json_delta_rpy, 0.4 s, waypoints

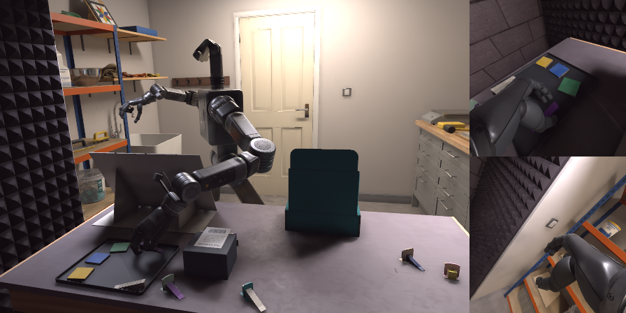R 425 -298 1204, 41 11 -91, 87 24 42, 57, tips 15 10 124, 24 83 126, 7 83 125, -10 40 67, -21 39 59. L 364 622 923, 22 -37 -90, -80 -60 5, 34, tips 15 -22 124, 24 -71 125, 7 -72 125, -10 -40 66, -21 -39 60. Base. Camera 308 1561 1414, -24 -94 -24, -97 25 -4

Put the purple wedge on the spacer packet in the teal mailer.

{"right": {"position": {"x": 0.2, "y": 0.3, "z": 0.0}, "thumb": {"thumb_x": 0.1, "thumb_y": -0.2, "thumb_z": 0.0}, "index": {"index_x": 0.0, "index_y": 0.2, "index_z": 0.0}, "middle": {"middle_x": 0.0, "middle_y": 0.1, "middle_z": 0.0}, "ring": {"ring_x": 0.0, "ring_y": -0.1, "ring_z": 0.0}, "little": {"little_x": 0.5, "little_y": 0.0, "little_z": -0.8}}, "left": {"position": {"x": -0.4, "y": -0.5, "z": -1.4}, "rotation": {"roll": -0.1, "pitch": 0.1, "yaw": 0.0}, "grip": 0.20, "thumb": {"thumb_x": 0.1, "thumb_y": -7.6, "thumb_z": 0.0}, "index": {"index_x": 0.0, "index_y": 7.7, "index_z": 0.0}, "middle": {"middle_x": 0.1, "middle_y": 7.9, "middle_z": 0.5}, "ring": {"ring_x": 0.0, "ring_y": 0.0, "ring_z": -0.7}, "little": {"little_x": -0.6, "little_y": 0.0, "little_z": -0.7}}, "base": {"forward": 0.0, "left": 0.1, "turn_left": 0.0}}
